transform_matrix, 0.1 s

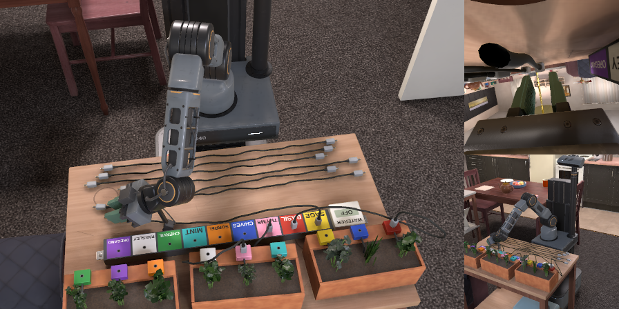R 499 -276 797, -13 -83 -55, 99 -16 0, 25. Base. Camera 1196 -68 1886, -61 7 -79, 11 99 0
matrix: 0.085 0.988 -0.131 0.499 0.541 -0.156 -0.826 -0.276 -0.837 -0.001 -0.548 0.797; gripper: 0.025
base: 0.000 0.000 0.000

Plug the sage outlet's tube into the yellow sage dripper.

matrix: 0.084 0.988 -0.131 0.499 0.541 -0.156 -0.827 -0.278 -0.837 -0.001 -0.547 0.788
